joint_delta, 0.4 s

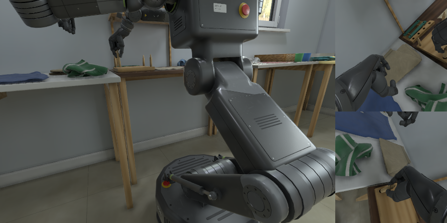R joints 102 -19 -90 72 -113 62 -133, 431 298 873, 0 0 -100, 64 77 0, 3, tips 14 33 124, 16 57 126, 6 45 63, -10 43 56, -22 42 51. L joints 27 78 15 100 84 -87 -2, 448 501 972, 0 0 -100, -98 17 0, 20, tips 16 -22 107, 17 -72 107, 6 -44 74, -10 -40 66, -21 -39 60. Torso joints 184. Base. Camera -510 427 848, 87 -38 -32, -41 -91 -3

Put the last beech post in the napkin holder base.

R494500493500494494503497t501510497i501491497m500500501r500500500l500500500 L500500500500500500500499t500500500i500500500m500500499r500500500l500500500 B500500500
